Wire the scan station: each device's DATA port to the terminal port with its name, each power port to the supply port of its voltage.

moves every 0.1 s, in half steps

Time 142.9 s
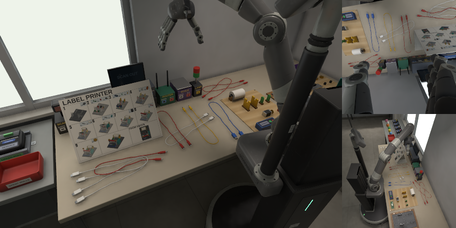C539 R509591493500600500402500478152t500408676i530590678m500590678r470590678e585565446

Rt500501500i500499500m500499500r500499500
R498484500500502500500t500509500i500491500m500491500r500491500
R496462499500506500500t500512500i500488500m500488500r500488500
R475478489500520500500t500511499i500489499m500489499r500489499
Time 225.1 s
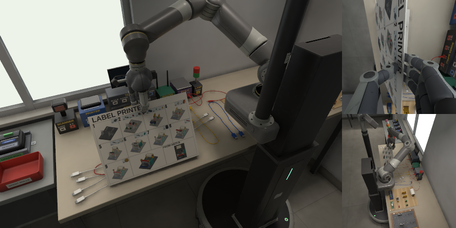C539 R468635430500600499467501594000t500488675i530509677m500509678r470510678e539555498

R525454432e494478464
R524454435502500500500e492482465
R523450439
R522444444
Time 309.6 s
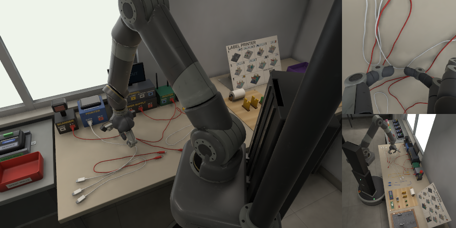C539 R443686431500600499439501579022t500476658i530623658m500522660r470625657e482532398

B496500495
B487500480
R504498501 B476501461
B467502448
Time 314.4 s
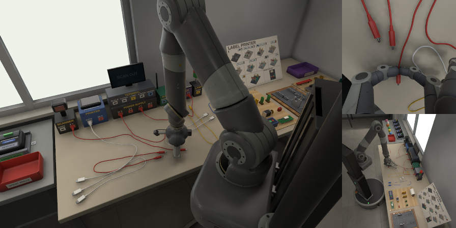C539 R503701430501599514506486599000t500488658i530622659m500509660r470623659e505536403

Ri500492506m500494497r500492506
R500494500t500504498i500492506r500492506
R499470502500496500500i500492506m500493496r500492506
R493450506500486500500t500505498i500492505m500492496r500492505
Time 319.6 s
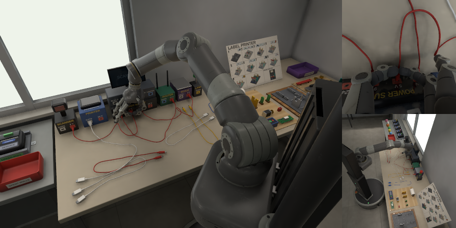C539 R441695492481598491411479459000t500487659i530598675m500509661r470595677e518580441

R493494524
R492494527
R492494527
R492494527
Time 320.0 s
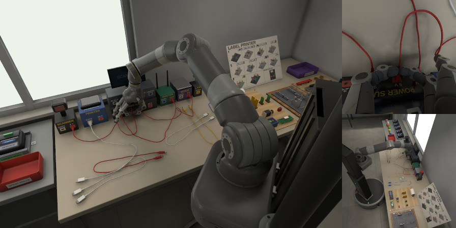C539 R440695493481598491412479457000t500487659i530598675m500509661r470594677e518581441

hold
R499502502500500500500
R499502502
hold
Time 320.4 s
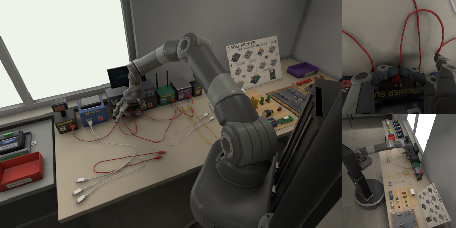C539 R440695493481598491413479456000t500487659i530598675m500509661r470595676e518580441

hold
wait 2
R499500502
R498500500t500507496i500499500
Rt500504497i500506496m500495496r500506497
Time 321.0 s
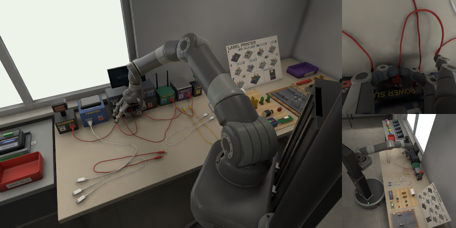C539 R440695493481598491413479457000t500487659i530597676m500509661r470595677e518580441

Rt500498498i500516490m500502498r500513493
Rt500494499i500521487m500508499r500525484
Rt500493500i500520486m500508500r500520488
R500498500i500513490r500515490
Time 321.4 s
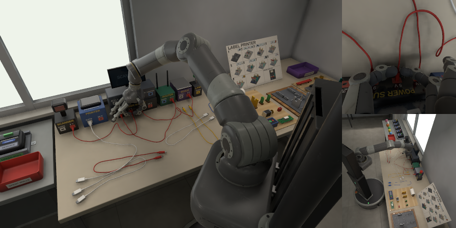C539 R440695492481598491412479457008t500483657i530617663m500514659r470615665e518580441

Rt500495501i500508494r500511491
Rr500513488
R501496496t500494500m500503500r500511489
R510478479500504500500t500492500m500505500r500509491
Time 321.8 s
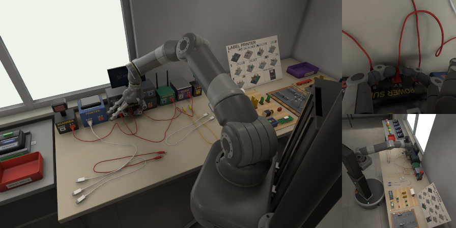C539 R440695492481598491412479457015t500479658i530625657m500518660r470627655e518580441

R518460461500508500500t500495500r500500499
R524448455500510500500t500499500r500497503
R531452456500514498500r500495504
R550462460500532498500r500497503
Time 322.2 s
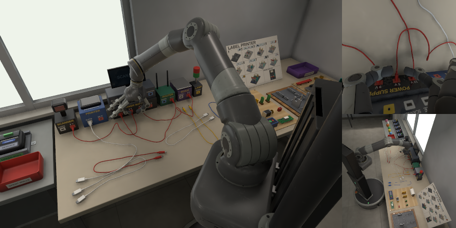C539 R445685483481598493409479465024t500475658i530625657m500522660r470627655e524564437

R573472462500554498500
R597484467500570498500
R609496475500580498500
R614502479501584496500
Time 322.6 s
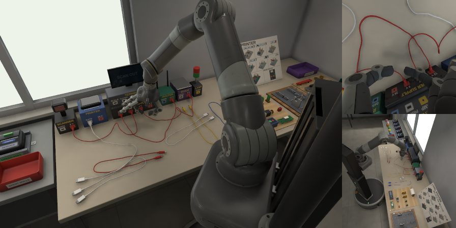C539 R465682476481598504403480514023t500475658i530625657m500522660r470625657e532545426

R614502479501586496500
R612500478501584496500
R614500479501584494500
R614502479501584494500
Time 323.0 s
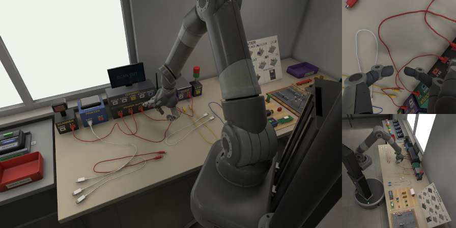C539 R491682472490598515431482570023t500475658i530625657m500522660r470625657e530533414

R612502480501584496500
R613500482499586496500
R613500482497584497500
R613502482497584497500
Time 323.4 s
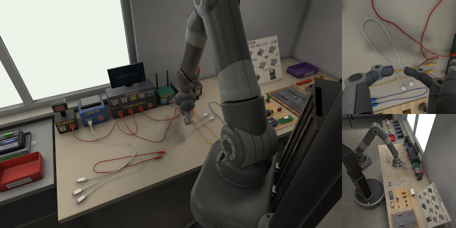C539 R517682467502599517489483598023t500475658i530625657m500522660r470625657e527529407

R615502481497584495500
R613502484497584495500
R613502484497584497500e507506511
R615502483497584497500
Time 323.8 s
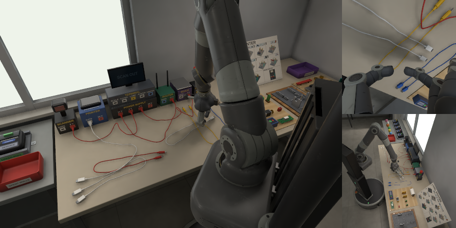C539 R543682463513599510551485585023t500475658i530625657m500522660r470625657e528529407

R617502483495584497500
R613502484495584497500
R609506485497582497500
R578520490500562498500
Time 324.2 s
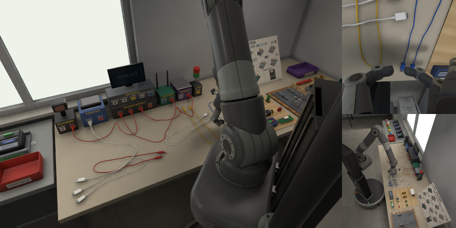C539 R568683459516599497592486536023t500475658i530625657m500522660r470625657e532532413

R542534494500540498500
R516526498500520498500
hold
hold
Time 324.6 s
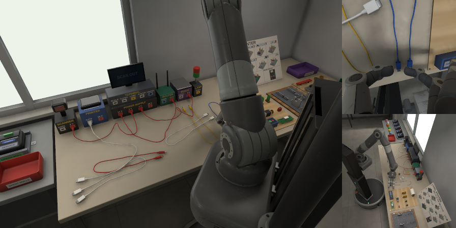C539 R574688458516599494597486518023t500475658i530625657m500522660r470625657e533536418

hold
hold
R501524498507490503500t500501500m500498500
R503544493511480504500t500503499i500496503m500495498r500496504
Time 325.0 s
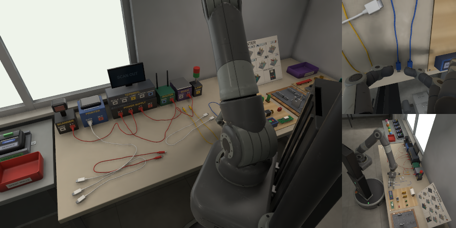C539 R574690458515599496597486521023t500475658i530625657m500522660r470625657e535537419

R503544495511484504500t500501500i500499500m500499500r500500501
R501536498509490502500t500502499i500499501m500497499r500498502
R502530500t500502501i500503498m500500501r500501499
R502522500t500501500i500501500m500498500
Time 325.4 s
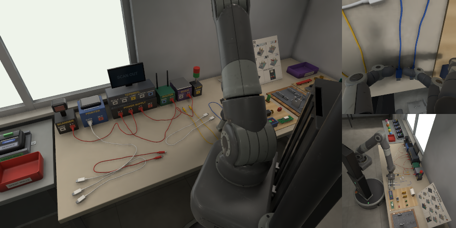C539 R574698457514599503595485529018t500477657i530624657m500519659r470623659e541540423

R502512500t500502501i500501499m500500501r500502498
R500504500t500501499i500499500m500498499r500501499
Rt500499500i500501499m500500501r500502498
Rt500504500i500501499m500496500
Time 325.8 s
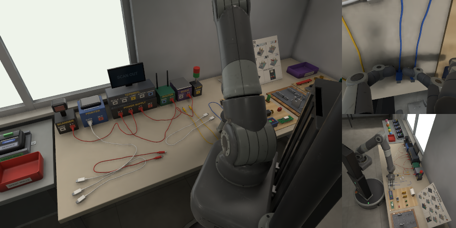C539 R574700457514599503595485528016t500479657i530624657m500518659r470622659e542541424

Rm500496501
Rt500505500m500495500
Rt500504500m500495500
Rt500504500m500495500
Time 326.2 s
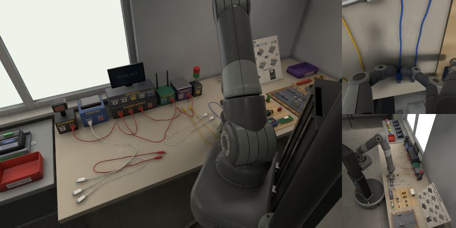C539 R574700457514599503595486528007t500483658i530625657m500513660r470622660e542541424

Rt500504500m500495500
Rt500504500m500495500
Rt500504500
Rt500500499m500499499
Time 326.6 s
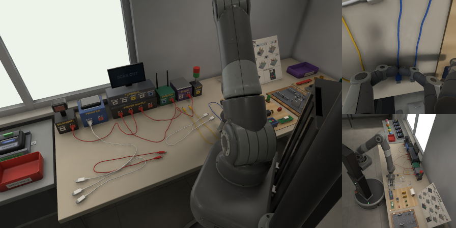C539 R574700457514599503595486528000t500486659i530625657m500509661r470622660e542541424

Rt500501498i500498502m500496497r500502498
Rt500503497i500493506m500493495r500498502
Rt500505497m500491495r500494505
Ri500492506r500491507
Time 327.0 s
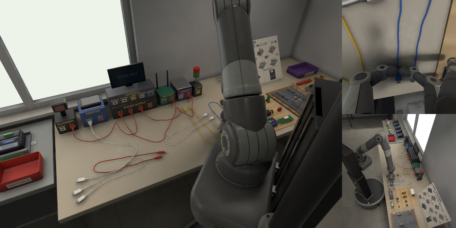C539 R574700457514599503595486528000t500486658i530620661m500508660r470619662e542541424

Rt500504498m500493497r500495504
R499496496t500501499i500502499m500502500r500503498
R497494495t500495501i500507495m500509502r500510492
R496498499t500489501i500507494m500515501r500510492
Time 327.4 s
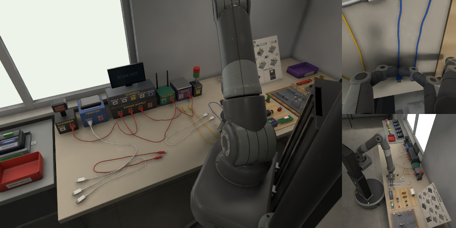C539 R574699457514599503595486528000t500486657i530620661m500509659r470616664e542540423

R495502505t500491501i500504496r500508493
R497504505i500503497
R500504502r500503497
Rr500504497
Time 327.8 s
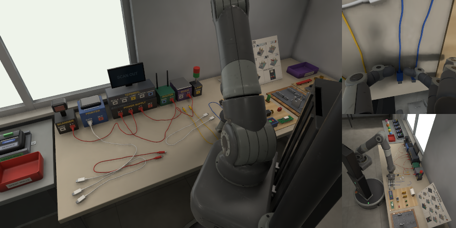C539 R574700457514599503595485528020t500478658i530621660m500521660r470621660e541541424

Rt500499500r500504496
Ri500505496r500503497
hold
Ri500503497
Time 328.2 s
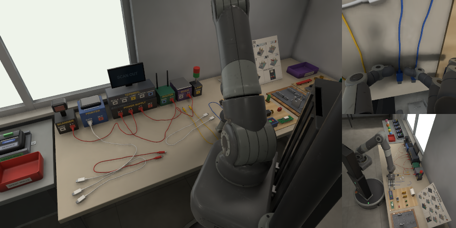C539 R574700458514599503595486528021t500477658i530624657m500521660r470625657e541541424

hold
R500500500500498500500
R502502501500490502500t500502499i500498502m500497499r500498502
R505506503502484501500t500501500i500499501m500498500r500501500
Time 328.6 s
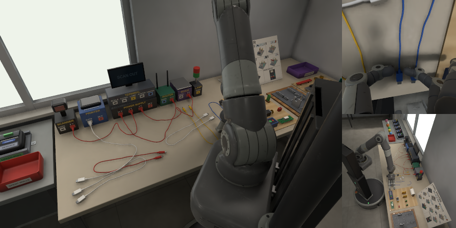C539 R574700458514599504594486532020t500477658i530625656m500521660r470625657e543541424

R504504501502488501500t500502499i500498502m500497499r500499501
Rt500504499i500495504m500495498r500495504
R500500500t500501500i500501499m500500501r500500499
Rr500504496
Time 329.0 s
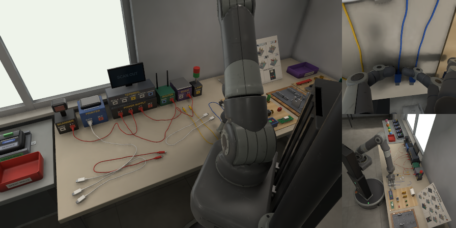C539 R574701458513599506592486537014t500480657i530621660m500517659r470618663e546541424

Rt500504501i500503497m500497502r500506494
hold
Rt500505500m500495500
Rt500504500m500494500
